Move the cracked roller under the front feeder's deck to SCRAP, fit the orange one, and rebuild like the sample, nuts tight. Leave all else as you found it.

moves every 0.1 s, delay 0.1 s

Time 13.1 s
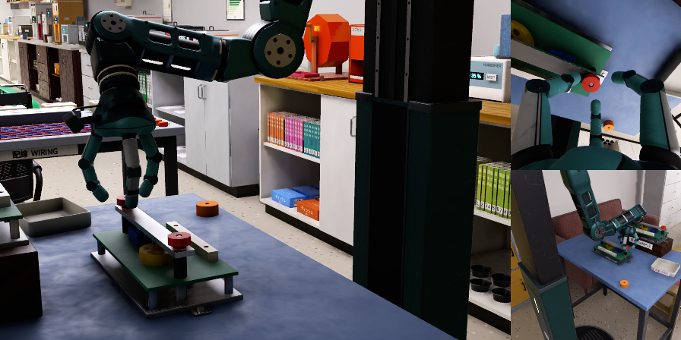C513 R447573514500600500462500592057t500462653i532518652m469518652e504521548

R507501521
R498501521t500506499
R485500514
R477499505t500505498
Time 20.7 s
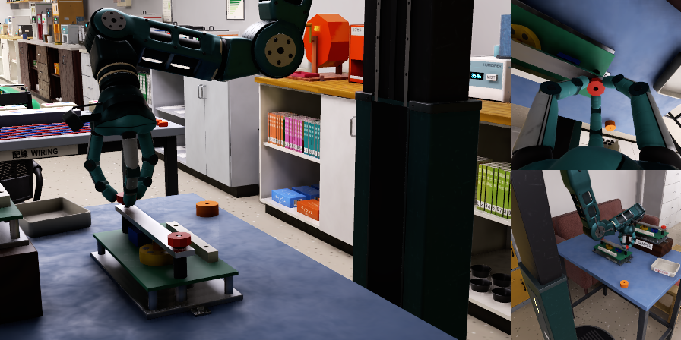C513 R448572510500600500462500592027t500478653i518511653m481511653e503521547

Rt500508496i487493494m513493494
Rt500506497i490495495m509495496
Rt500506498i490495496
Rm509495496
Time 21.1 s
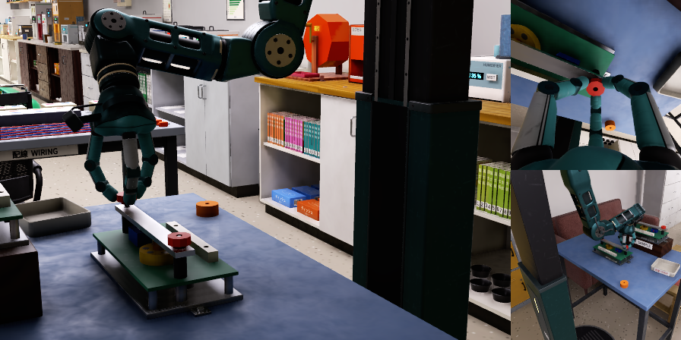C513 R448572510500600500462500592024t500479652i517510652m483510652e503521547

Rm510495496
R500498500t500507497i489494495
R500490500m510494496
R500481501m511494495
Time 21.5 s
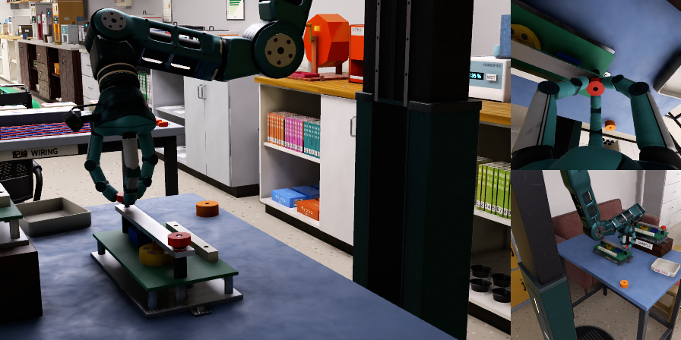C513 R448571510500600500462500592024t500479652i517510652m483510652e503521547

R502482504500502500500i488494494
R505490510500503500500t500507497
R510505522500507500500m512494494
R514516533500510500500t500508497i488494494
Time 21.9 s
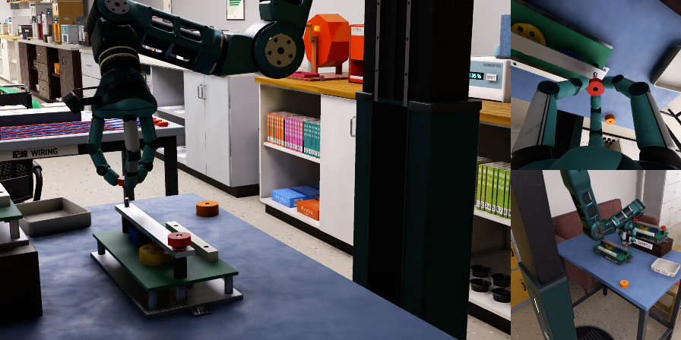C513 R449566512500600500464500593024t500479652i517510652m483510652e504521548

R518525540500513499500i487493494
R519529542500514500500
R519532542501514500500m513493494
R518533540501514500500t500509496i486493493
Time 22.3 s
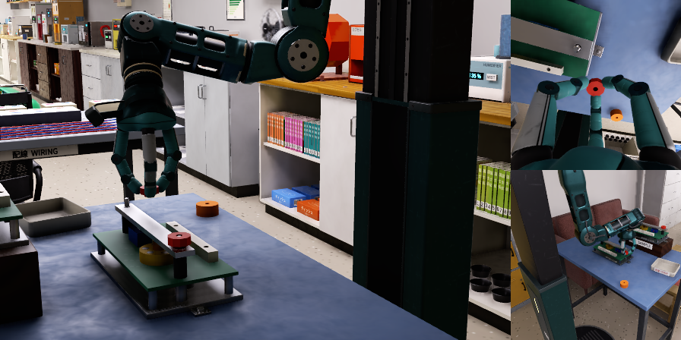C513 R456576529500600499482501598024t500479652i517510652m483510652e520523553

R516533536501513500500i486493493
R513532530501511500500i486493493
R508526519501507500500
R504518508501504500500t500507497i489495495m510495495
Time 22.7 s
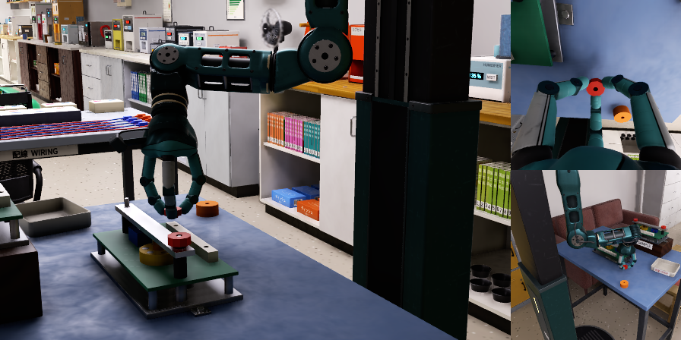C513 R462589543501600500500500600023t500479652i517510652m483510652e527523553

Rt500502499i496498498m504498498
Rt500499500i501500500m499500500
Rt500499500i501501500
Rt500498500i501501500m499501500
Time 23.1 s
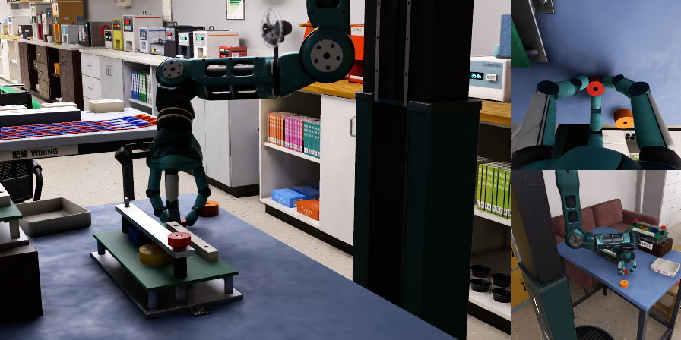C513 R463592544501600500502500600026t500477652i518510652m482511652e527523553

R500500500t500498500i502501500m498501500
Rt500494500i506504500m494503500
Ri507504500m494503500
Ri505503500m495503500
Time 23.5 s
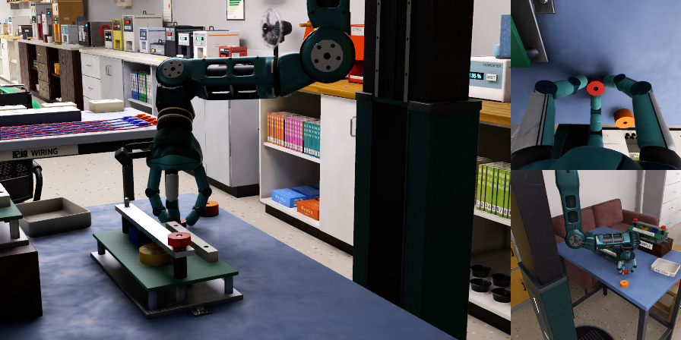C513 R463592544501600500502500600032t500475652i520512653m479512652e527523553

hold
Rt500499501
hold
hold
R500490500
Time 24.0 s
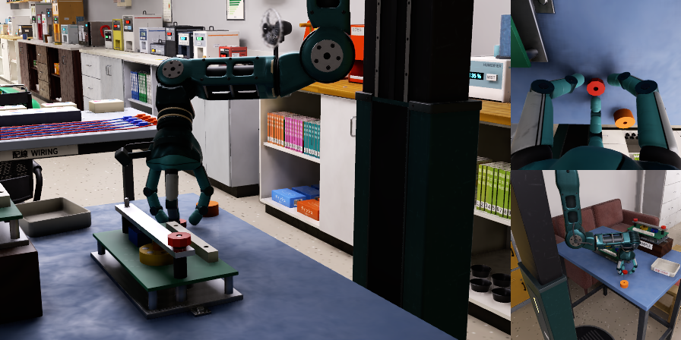C513 R463592544501600500502500600042t500470653i525515653m474515652e527523553

R500479497500501500500
R501472486500502500500
R503472472500503500500
R505474460500504500500
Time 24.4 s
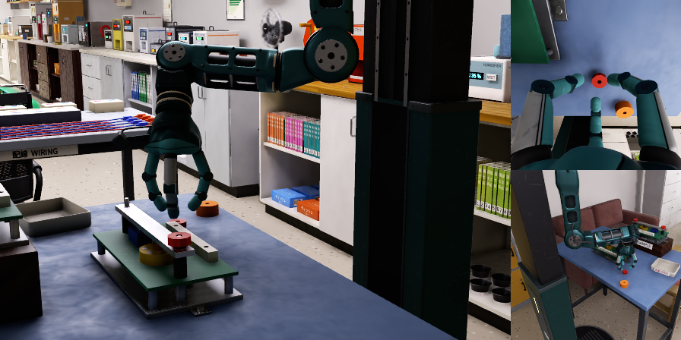C513 R463584540500600501503499600042t500470653i525515653m474515652e529523553

R506477453499504500500
R506480450499504500500
R506483448499504500500
R506485448499504500500
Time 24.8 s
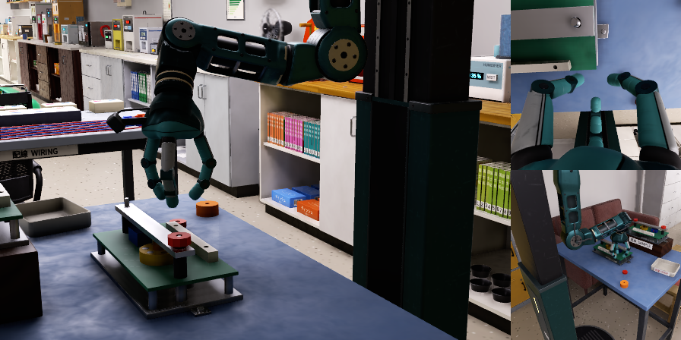C513 R466574518500600501510499600042t500470653i525515653m474515652e530523556

R506486447499504500500
R506487447499505500500
R506488447499505500500
R506489447500504500500
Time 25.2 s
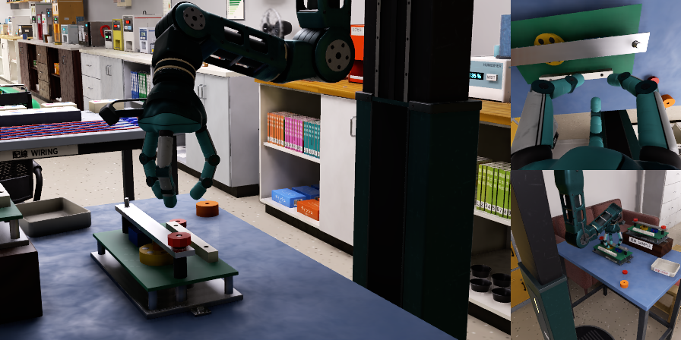C513 R468568497500600500516500599042t500470653i525515653m474515652e523523553

R506490447500504500500
R506491446499504500500
R506492447499504500500
R505493451499504500500
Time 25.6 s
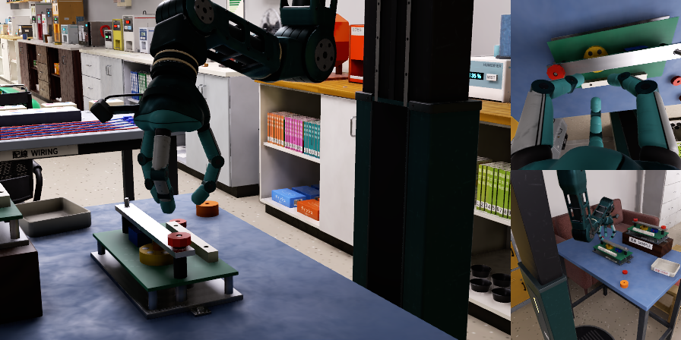C513 R471565475500600501521499598042t500470653i525515653m474515652e514522542

R505496459499504500500
R503501473
R502505487
hold
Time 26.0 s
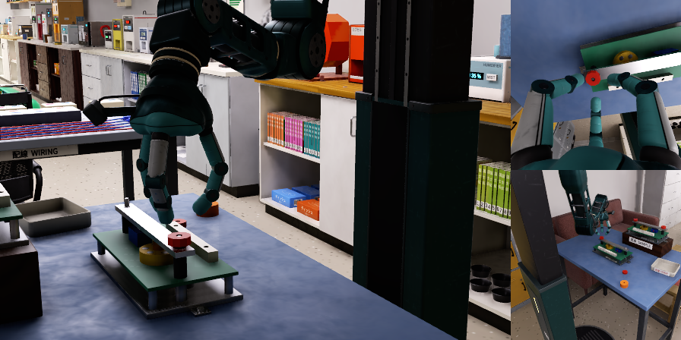C513 R472565462500600500525500597042t500470653i525515653m474515652e511520534

hold
hold
hold
R500509500
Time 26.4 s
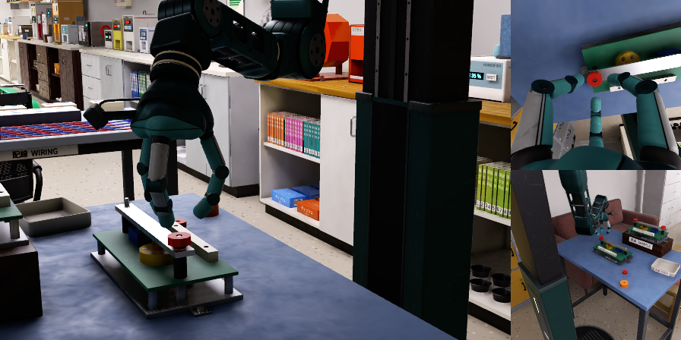C513 R472565463500600500525500597042t500470653i525515653m474515652e511520534

R500518500t500504500i497498500m502499500
R500520501t500509500i493496500m507496500
R500515500t500512500i489494500m510494500
R500509500t500506500i495497500m509495500
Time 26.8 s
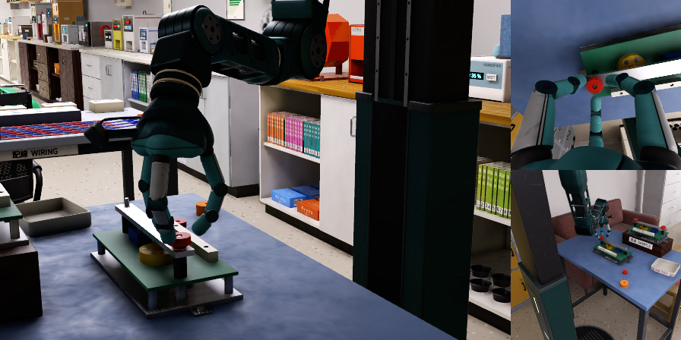C513 R472571462500600500525500597033t500476653i521512653m478513652e512521535

Rt500501500i495497500m499500500
R500503501501500500500t500505498i496498498m506497497
Rt500512495i488493494m513492493
Rt500517492i482490489m521488489
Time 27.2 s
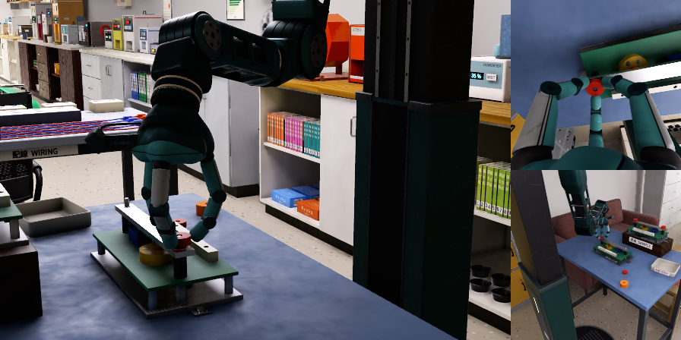C513 R472572462500600500525500597025t500480653i516509652m480512652e512521535

Rt500517492i482490489m522487488
R500501501500498500500
R500501501500487500500
R500501501501475500500
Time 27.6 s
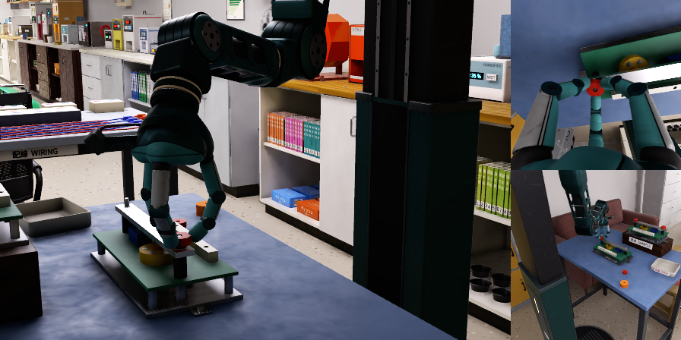C513 R472573462500600500523500597022t500481652i515508651m480511652e512521535

R500501501501468500500
R501501501500466500500
R501501502500465500500
R501501502500466500500
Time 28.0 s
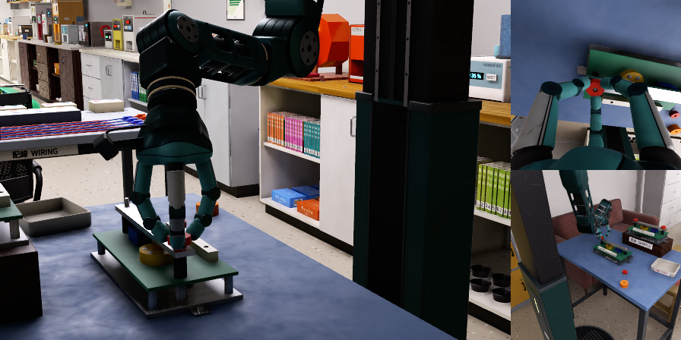C513 R472573462500600500479500598022t500481652i515508651m481511652e509519533

R501501502501466500500
R501501502501466499500
R500501502501465499500
R500501502500468499500t500512495i487493493m516491492
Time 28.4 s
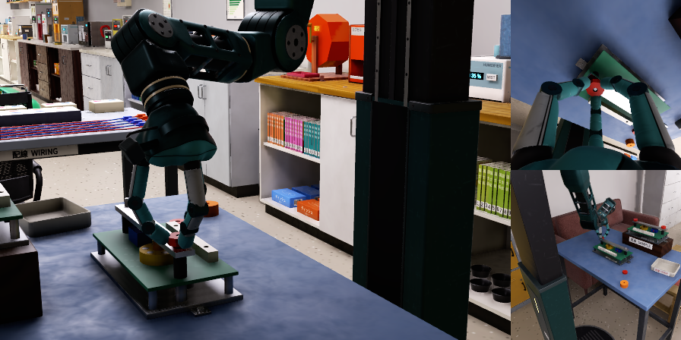C513 R473573462500600500437500577022t500481652i515508651m481511652e503517528

R500501502500479500500t500504498i495498498m506497498
R500500503t500499500i501500500m499500500
R500500503501498500500t500499500i501501500
R500501502t500499500i501501500m498501500
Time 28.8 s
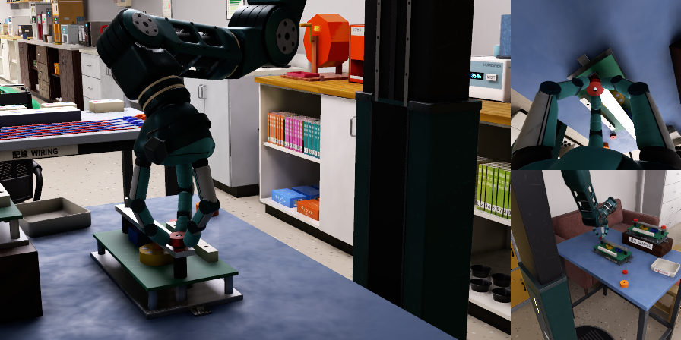C513 R473572462500600499420500560026t500479653i517510652m479512652e500515524

Rt500499500i501501500m498501500
Rt500494500i506503500m495503500
Rt500487499i513507500m491505500
Rt500485499i513508500m490506500
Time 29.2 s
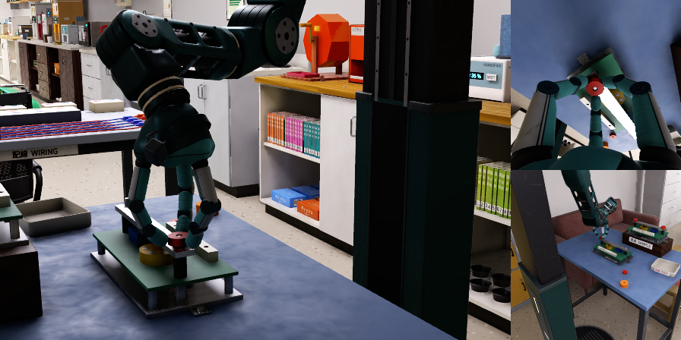C513 R473573462500600500420500559038t500472653i522513652m475515652e500515524

Rt500491500m493504500
Rm497502500
hold
Rt500501500
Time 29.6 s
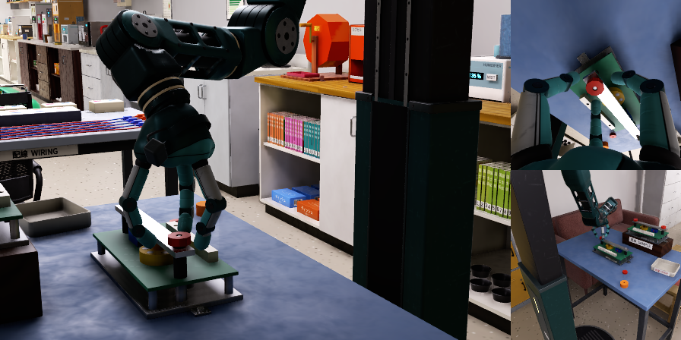C513 R473573462500600500420500560056t500463653i531518652m468518652e500515524

R500499500
hold
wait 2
R493501506
R487502513
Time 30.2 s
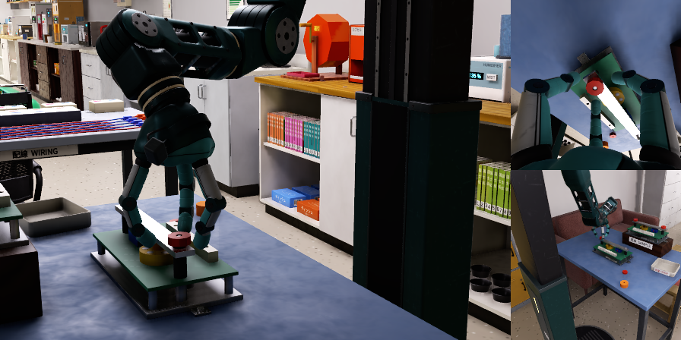C513 R473573462500600500420500559056t500464652i531518652m468518652e500515524

R491502520
R498501522
R495501522
R486500516t500506499
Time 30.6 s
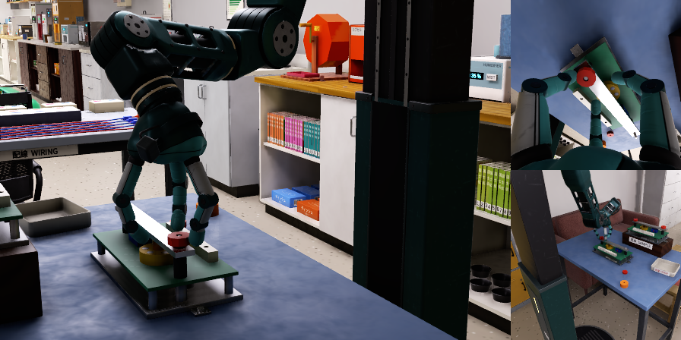C513 R470573469500600500420500559059t500460653i531518652m468518652e500516529

R479501505t500506499
R478500493t500506499
R483499480
R493500473
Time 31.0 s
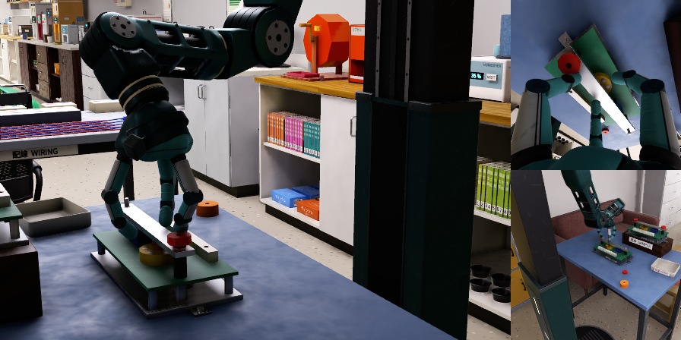C513 R464573472501600500419500559053t500468652i531518652m468518652e497515528

R505501475t500496501
R514500483t500494501
R520500497t500492502
R520500510t500492502
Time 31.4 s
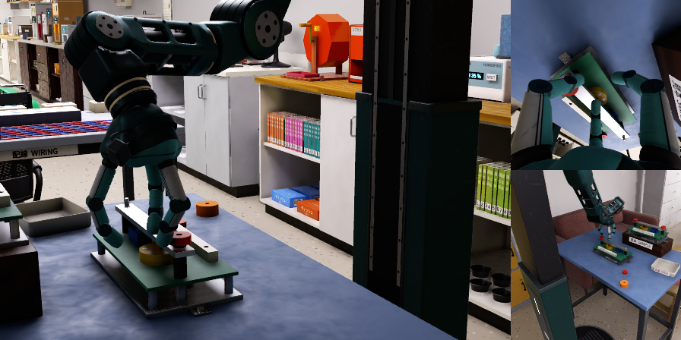C513 R464573463500600500420500560053t500469651i531518652m468518652e495512522

R518501521t500494501
R512501527
R499501524
R487501516t500505499
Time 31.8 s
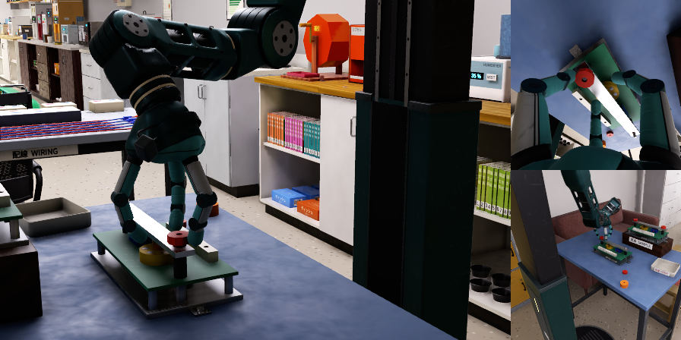C513 R470573470500600500420500560060t500458653i531518652m468518652e500516529

R479500503t500505500
R479500491t500505500
R484499479t500504500
R493499472
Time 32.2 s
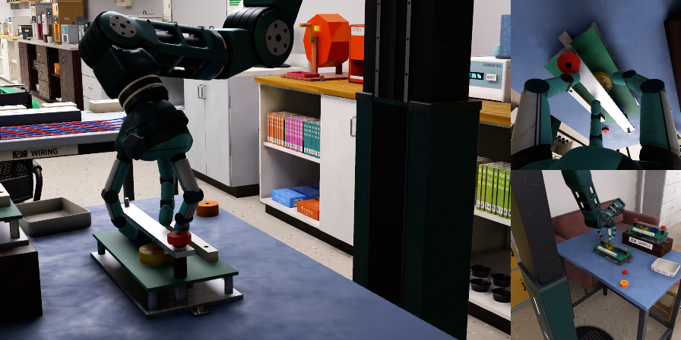C513 R463573471500600500419500559053t500468652i531518652m468518652e495514526

R505500475t500495501
R515501482t500493501
R520501497t500492501
R521500510t500492501
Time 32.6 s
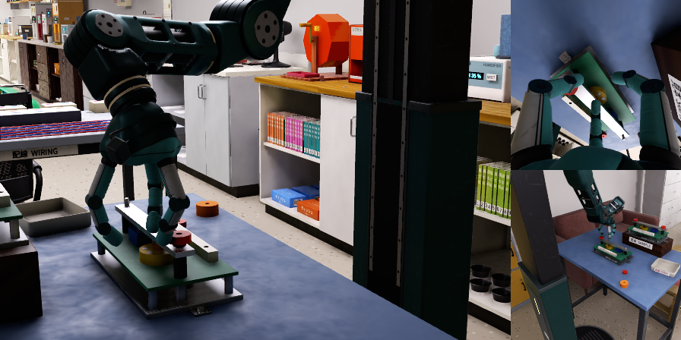C513 R464573463500600500420500560053t500467652i531518652m468518652e495512522

R518500521t500495501
R512501526
R498501523t500504500
R487500516t500506500
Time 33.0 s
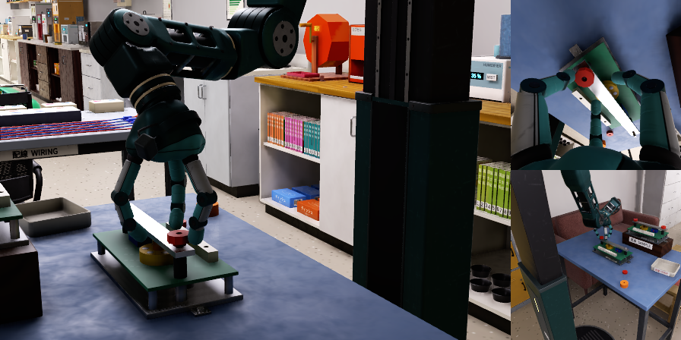C513 R470572468500600500420500560060t500457653i531518652m468518652e500516528

R480500503
R479500491t500506499
R484499479
R493499472
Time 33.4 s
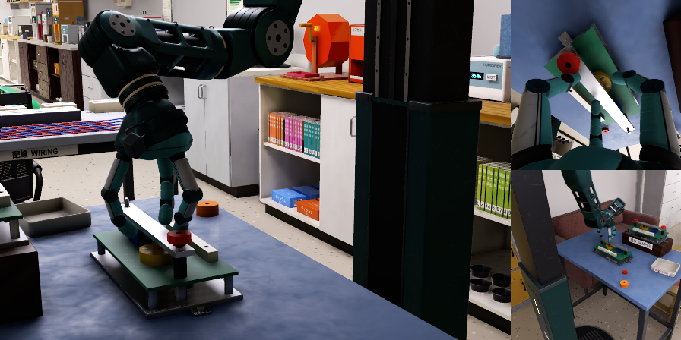C513 R463572471500600500419500559053t500468652i531518652m468518652e495514526

R506501475t500496501
R515501483t500494501
R521500497t500493501
R522500507t500492501
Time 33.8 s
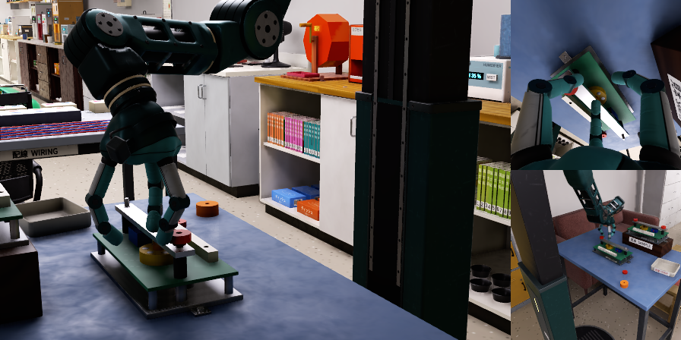C513 R464572463500600500420500560053t500468651i531518652m468518652e495512523

R517501511t500494501
R509501509
Rt500502500
Rt500503500
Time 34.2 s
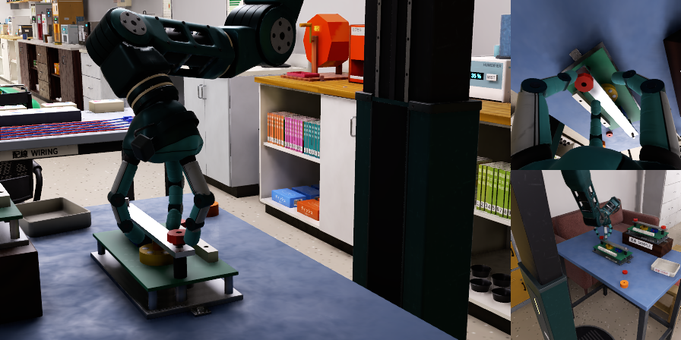C513 R469572465500600500420500560059t500459653i531518652m468518652e499515525

Rt500505500
R500501501t500506500
R502500510
R502500519t500506499
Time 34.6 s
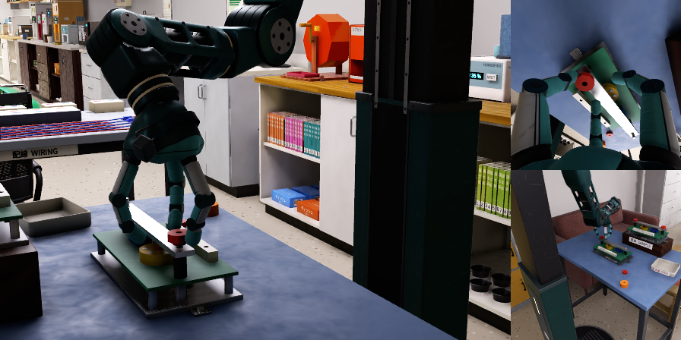C513 R469572465500600500420500559058t500460653i531518652m468518652e499515525

R495501522t500507499
R486500516t500508498
R479500504
R478500492
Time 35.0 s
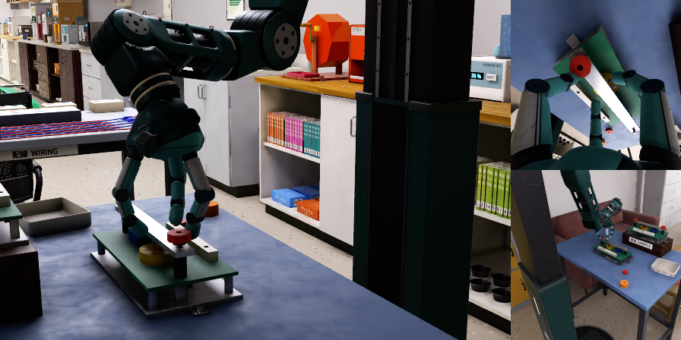C513 R468572472500600500420500559056t500464653i531518652m468518652e500516529

R485500481
R494499474
R506499477t500496501
R514500484t500493502
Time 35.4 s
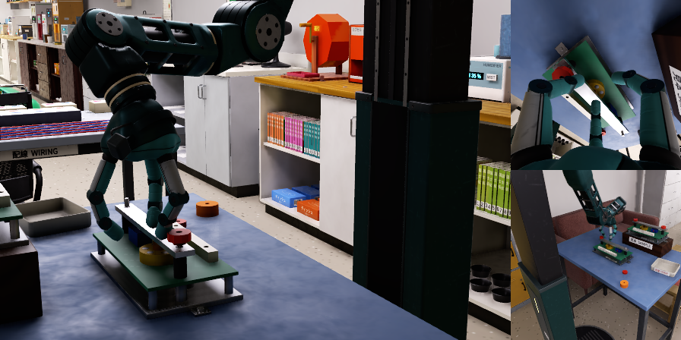C513 R461572466500600500420500559051t500471651i531518652m468518652e494512523

R519501497t500492502
R521500509t500491502
R519501521t500493501
R513502528t500499500
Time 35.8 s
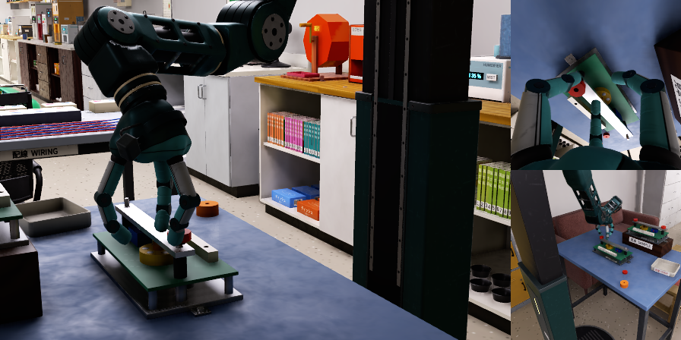C513 R468572464500600500420500560059t500459653i531518652m468518652e499515526

R499501524t500503500
R487501516t500505500
R480501503
R479501491t500503499
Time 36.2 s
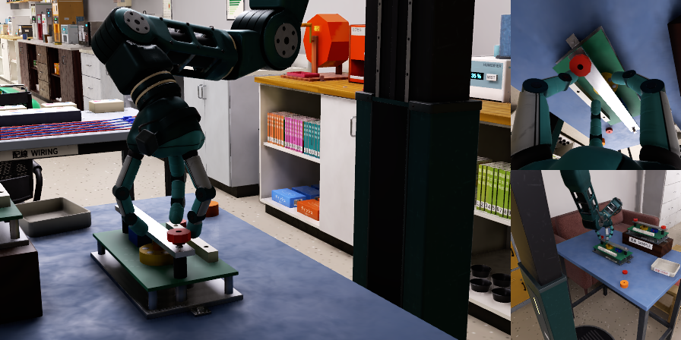C513 R468572473500600500420500560058t500461653i531518652m468518652e500516529

R485500479t500501500
R495500474
R507500477t500495501
R516501484t500494501
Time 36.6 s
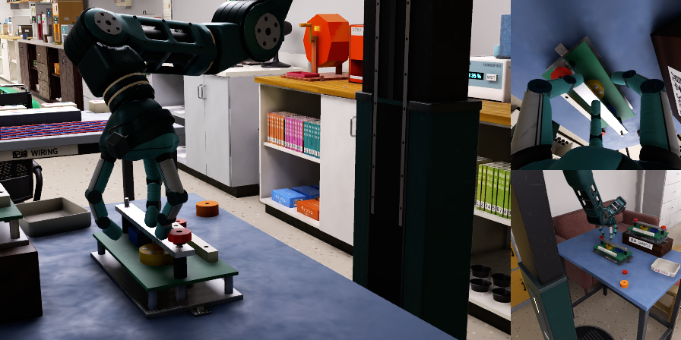C513 R461572466500600500420500560053t500468652i531518652m468518652e494512523

R521500497t500494501
R522500507t500501501i498499500m502499500
R521500504t500501500i496498500m504498500
R519500496t500502499
